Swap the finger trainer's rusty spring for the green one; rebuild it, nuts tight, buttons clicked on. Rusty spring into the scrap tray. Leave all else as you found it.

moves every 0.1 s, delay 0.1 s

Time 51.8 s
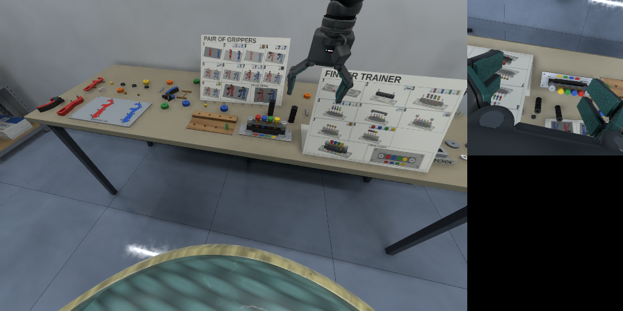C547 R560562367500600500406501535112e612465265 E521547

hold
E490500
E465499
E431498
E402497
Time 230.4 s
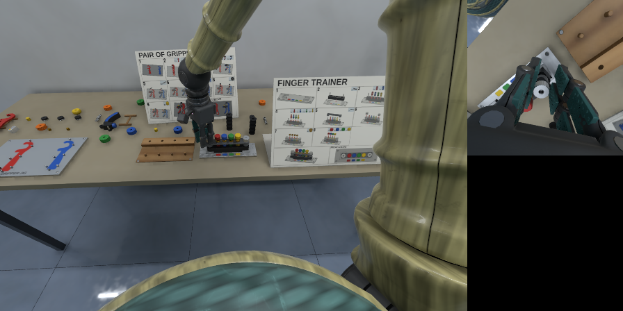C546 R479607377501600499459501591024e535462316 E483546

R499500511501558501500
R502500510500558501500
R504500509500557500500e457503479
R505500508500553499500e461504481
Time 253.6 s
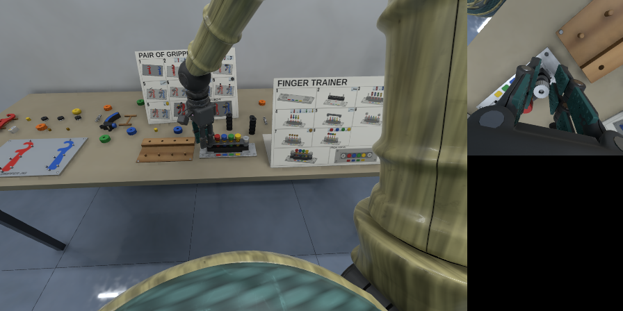C546 R479608378500600500469500595024e536463317 E483546

R499500510500558500500
R501499510500558500500
R503500509500557500500e458502478
R505500508501552500500e463503481
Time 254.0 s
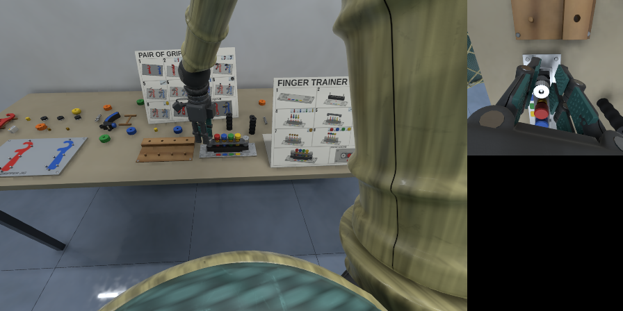C546 R479608382500600499555501584024e517463308 E483546

R503499505501529500500
R500499500501500499510
R497500496501471499506
R495500492501451499500e534496517
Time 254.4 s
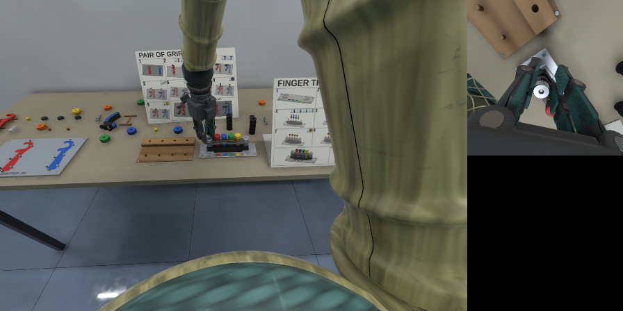C546 R480608383500600500567500574035e515463307 E483546

R497500491500443500500
R499500490500441500500
R500500489500442500500e543502521
R502500489500443499500e545505523
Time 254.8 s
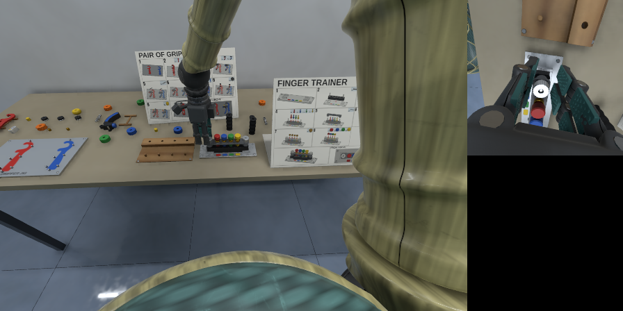C546 R479608379500600500487500599031e534463316 E483546

R506500492500443500500e547508524
R506500493500447500490e544509523
R503500496500471500500e524506513
R499500500500500500500
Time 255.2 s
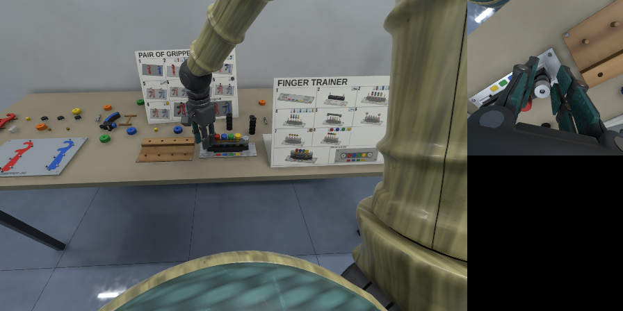C546 R480608375500600500420500560024e550465324 E483546

R495500503499529500500
R494500506499549500500e461492481
R495500509500557500500e456493478
R497500510500559500500e455495477
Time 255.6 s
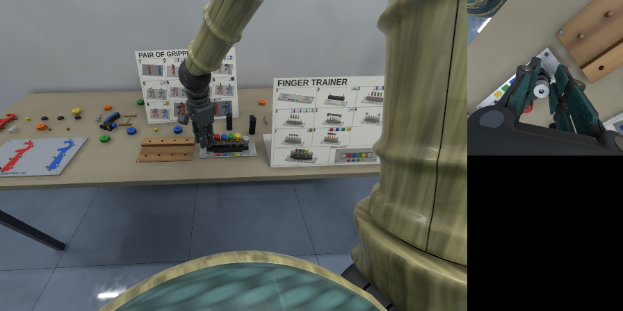C546 R479608377500600499458501591024e536463317 E483546

R499500510501558500500e455498476
R501500510501558500500e456500477
R503500510501558500500e457502478
R504500508500552500500e460504480
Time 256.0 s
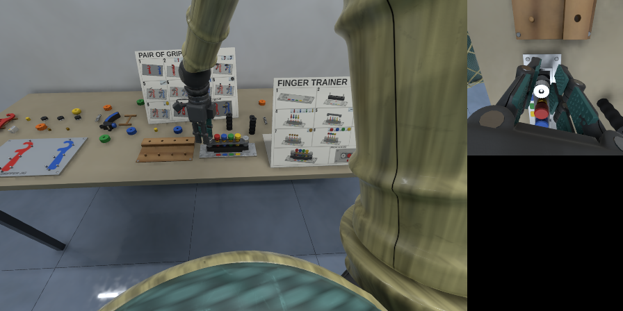C546 R479608382499600499546501589024e517463308 E483546

R502500504500528499500e477503488
R499500501501500499510
R497500496501471500507
R495500492501451500500
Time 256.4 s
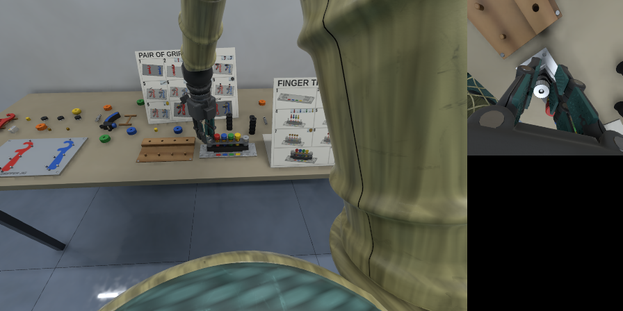C546 R480608383500600499568501574031e516463307 E483546

R497500491501443500500e540497519
R498500490501441499500e545499523
R501500490500441499500
R503500490500443500500
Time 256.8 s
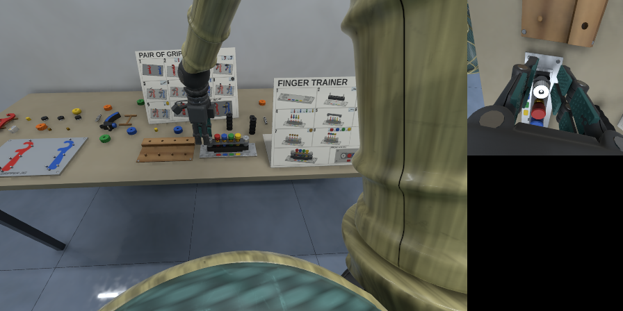C546 R479608378501600500476500597031e533463316 E483546

R505499491500443500500e547507524
R506499492500446500500e546510524
R504501496499467500500e528508515
R501500499e509504505
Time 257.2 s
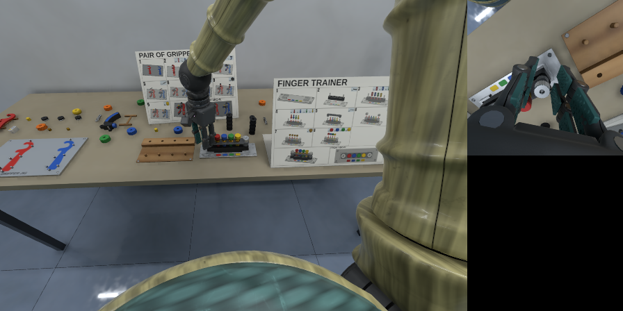C546 R480608375500600500419500558031e550466324 E483546

R499499499500499500500e501500501
Re500499500
hold
hold
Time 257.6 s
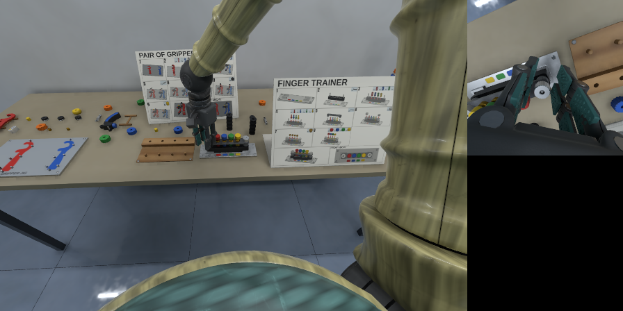C546 R481608375500600500417500555031e551466325 E483546

R499500500
R499500500
hold
R499500500
hold
